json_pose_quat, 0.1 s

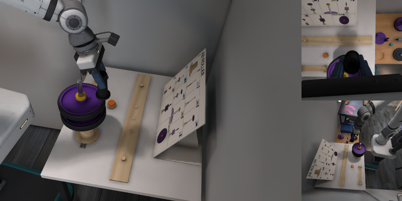R 464 196 364, 29 6 -96, 20 -98 0, 31. Camera 729 -376 952, -13 67 -73, 96 26 7
{"arm": {"position": [0.464, 0.196, 0.364], "rotation": [0.014, -0.984, -0.099, -0.149], "gripper": 0.031}}

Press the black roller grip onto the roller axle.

{"arm": {"position": [0.419, 0.208, 0.390], "rotation": [0.021, -0.982, -0.119, -0.148], "gripper": 0.000}}
